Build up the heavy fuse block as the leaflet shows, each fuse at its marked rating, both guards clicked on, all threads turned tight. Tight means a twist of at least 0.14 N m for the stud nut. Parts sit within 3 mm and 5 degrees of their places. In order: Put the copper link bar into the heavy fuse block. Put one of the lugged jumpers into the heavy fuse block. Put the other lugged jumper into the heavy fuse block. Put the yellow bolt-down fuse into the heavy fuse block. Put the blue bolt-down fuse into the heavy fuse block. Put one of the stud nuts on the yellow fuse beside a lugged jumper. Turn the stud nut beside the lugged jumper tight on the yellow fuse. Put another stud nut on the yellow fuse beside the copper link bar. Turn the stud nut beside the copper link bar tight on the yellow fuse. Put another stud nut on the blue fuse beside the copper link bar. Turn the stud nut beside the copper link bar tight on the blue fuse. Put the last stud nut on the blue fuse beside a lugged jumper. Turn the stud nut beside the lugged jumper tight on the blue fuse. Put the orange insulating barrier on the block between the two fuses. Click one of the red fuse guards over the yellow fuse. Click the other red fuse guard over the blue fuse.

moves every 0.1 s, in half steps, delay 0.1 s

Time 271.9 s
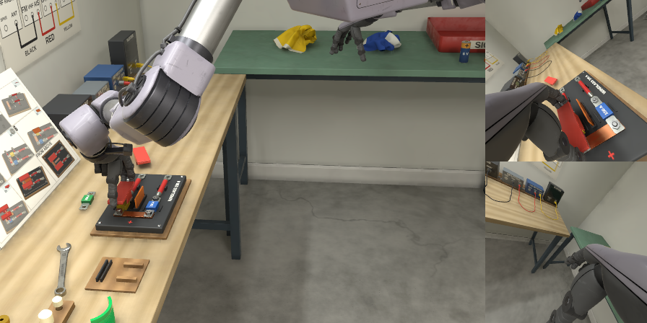C527 R578632685500600500436500577096t515488623i526605624m505606625r484606622l460602603e654567613 L426660528500600499488499401087t515503624i525401625m505401626r488457556l472460551e467579446

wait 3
L503502500499500504500
L504504501500502508500
L504508501
L500510500
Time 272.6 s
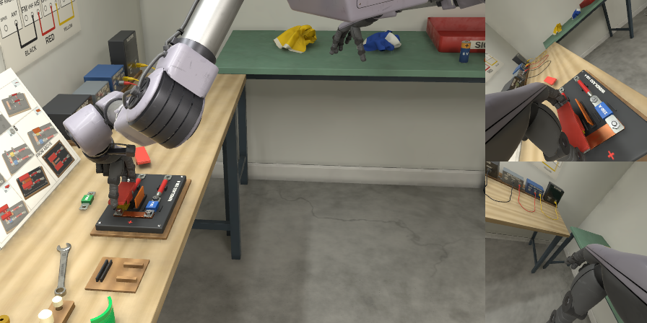C527 R578632685500600500436500577096t515488623i526605624m505606625r484606622l460602603e654567613 L426660528497600499487499401087t515503624i525401625m505401626r488457556l472460551e468579446

L497512500
L500514500t500488501
L501514499
L500510500
